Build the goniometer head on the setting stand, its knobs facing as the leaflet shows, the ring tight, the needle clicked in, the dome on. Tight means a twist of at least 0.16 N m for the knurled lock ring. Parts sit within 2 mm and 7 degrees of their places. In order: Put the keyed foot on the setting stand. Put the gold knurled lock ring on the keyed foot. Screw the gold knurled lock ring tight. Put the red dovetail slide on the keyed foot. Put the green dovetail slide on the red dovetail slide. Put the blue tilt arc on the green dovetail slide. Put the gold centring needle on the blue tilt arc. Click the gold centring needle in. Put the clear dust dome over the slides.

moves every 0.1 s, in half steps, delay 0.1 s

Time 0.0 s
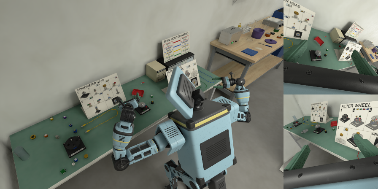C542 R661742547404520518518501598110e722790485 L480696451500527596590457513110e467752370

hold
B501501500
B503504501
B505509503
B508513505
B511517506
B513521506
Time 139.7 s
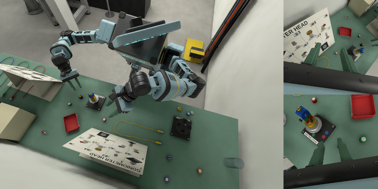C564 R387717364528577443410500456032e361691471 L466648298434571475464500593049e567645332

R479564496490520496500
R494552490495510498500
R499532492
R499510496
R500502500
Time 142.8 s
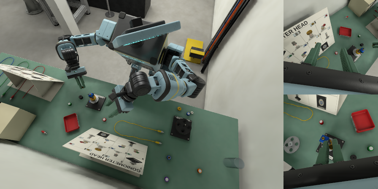C564 R409697355522573435405500468010e361693448 L466648298434571475464500593049e567645332

R525524488
R508528493
R503516497
R501506497
hold
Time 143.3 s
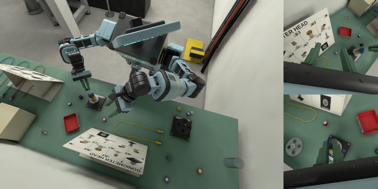C564 R413701353522572435405500468010e361695445 L466648298434571475464500593049e567645332

R500502500
hold
hold
hold
R501500497
R502502495
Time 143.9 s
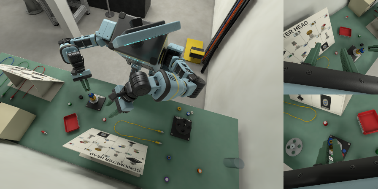C564 R413701353522572435405500468010e361695445 L466648298434571475464500593049e567645332

R505502491
R504502490
R503502490
R503502490
R505502491
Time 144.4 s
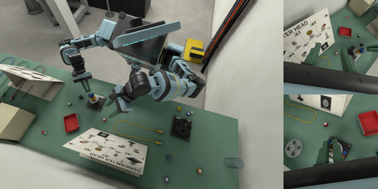C564 R414702350522573435405500468010e362696442 L466648298434571475464500593049e567645332

R505504491
R503504492
R503504492
R503506492
R500508496
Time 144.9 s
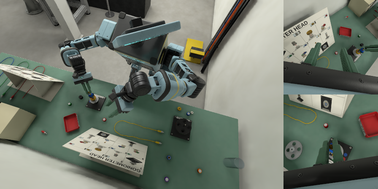C564 R415703348522573435405500468010e363697440 L466648298434571475464500593049e567645332

R500510500
R500510500
R500510500
R500510500
R500510500
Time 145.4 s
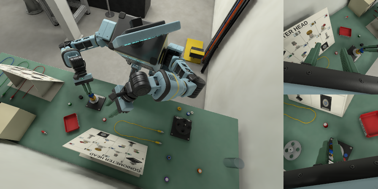C564 R415705348522572435405500468010e363698440 L466648298434571475464500593049e567645332

R500498500
hold
hold
hold
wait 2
R500490500
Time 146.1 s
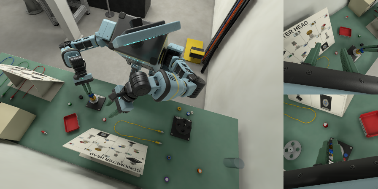C564 R415705348522573435405500468010e363698440 L466648298434571475464500593049e567645332

R500484500
R500488500
hold
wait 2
R500502500
R500506500501500502500
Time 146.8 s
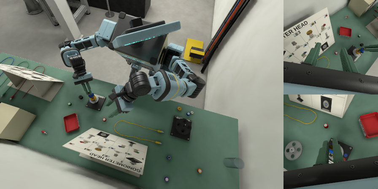C564 R415703348522573435405500468010e363697440 L466648298434571475464500593049e567645332

R500510500
R500512500
R500512500
R500512500
R500508500
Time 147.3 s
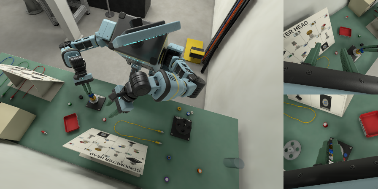C564 R415706348521573435405500468010e363698440 L466648298434571475464500593049e567645332

R500504500
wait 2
R500504500
R500506500
R500510500
R500512500502500499500
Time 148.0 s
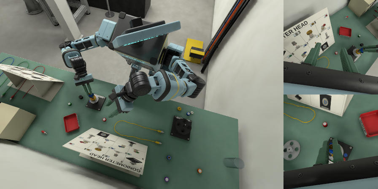C564 R415707348521573435405499468010e363699441 L466648298434571475464500593049e567645332

R500516500
R500518500
R500518500
R500516500
hold
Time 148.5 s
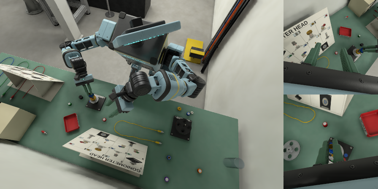C564 R415708348522572434405500468011e363699441 L466648298434571475464500593049e567645332

hold
hold
R500514500
R500516500
R500518500
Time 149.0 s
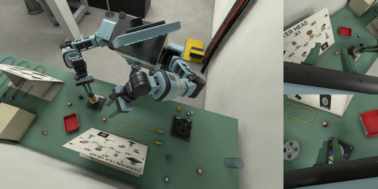C564 R415708348522572434405500468011e363699441 L466648298434571475464500593049e567645332

hold
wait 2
R500516500
R500518500
R500518500
hold
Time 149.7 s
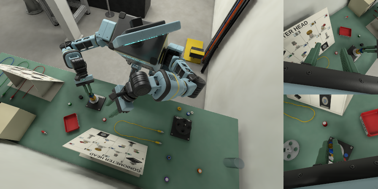C564 R415709348522572434405499468011e363700442 L466648298434571475464500593049e567645332

hold
R500512500
R500506500
R499500498
R499496498
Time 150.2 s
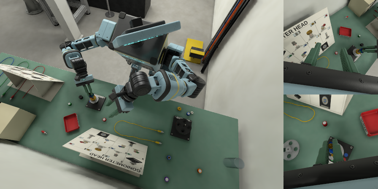C564 R415709348522573435405500468011e363700441 L466648298434571475464500593049e567645332

R502494499
R502496499
hold
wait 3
R500502500
hold
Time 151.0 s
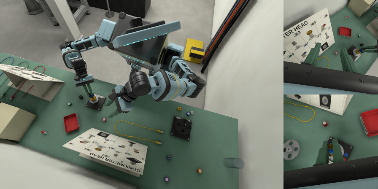C564 R415708348522573435405500468011e363699441 L466648298434571475464500593049e567645332

R500502500500500500517
hold
hold
hold
hold
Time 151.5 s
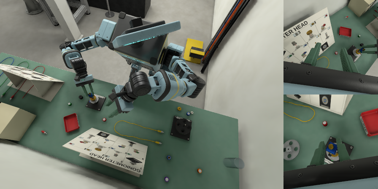C564 R415709348522573435405500468028e363699441 L466648298434571475464500593049e567645332

hold
R500498500
R500490500
R500480500
R500476500
R500478500
R500486500
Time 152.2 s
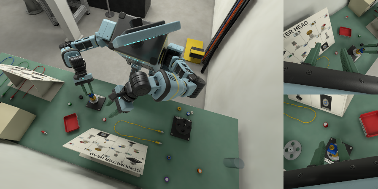C564 R415704348522573435405500468028e363698439 L466648298434571475464500593049e567645332

hold
hold
hold
R498500501500500500479
hold
R498500501
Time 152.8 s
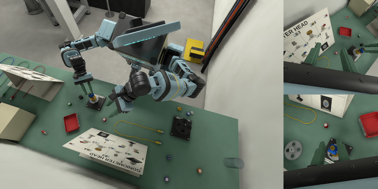C564 R415703348522573435405500468013e363697439 L466648298434571475464500593049e567645332

hold
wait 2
R498502501
R499506503
R501510502
R502510499
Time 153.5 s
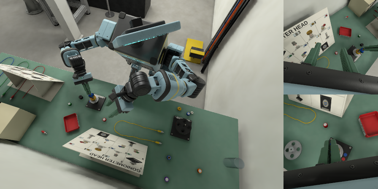C564 R415704348522573435405500468004e363698440 L466648298434571475464500593049e567645332

R500508500
R500512500
R500516500
R500520500
R500522500
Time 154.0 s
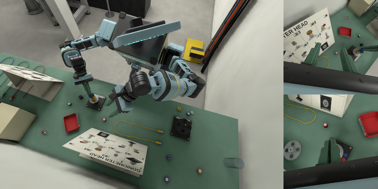C564 R415705348522572434405500468004e363698441 L466648298434571475464500593049e567645332

hold
hold
R499514498
R499508498
R500502500
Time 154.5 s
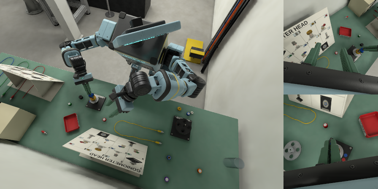C564 R415705348522572434405500468004e363698441 L466648298434571475464500593049e567645332

R500496500503500501524
hold
R502496499
hold
R500498500
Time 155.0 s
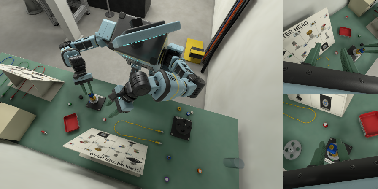C564 R415704348522573435405500468028e363698440 L466648298434571475464500593049e567645332

hold
hold
hold
R500510500
R500518500500500500472
R501514502
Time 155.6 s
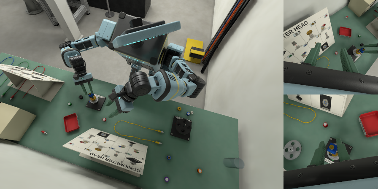C564 R415705348521573435405500468028e363698440 L466648298434571475464500593049e567645332

hold
hold
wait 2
R500498500
R499496498
hold
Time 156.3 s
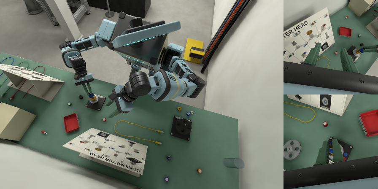C564 R415706349521573435405500468011e363699441 L466648298434571475464500593049e567645332

hold
hold
R500502500
hold
R500502500
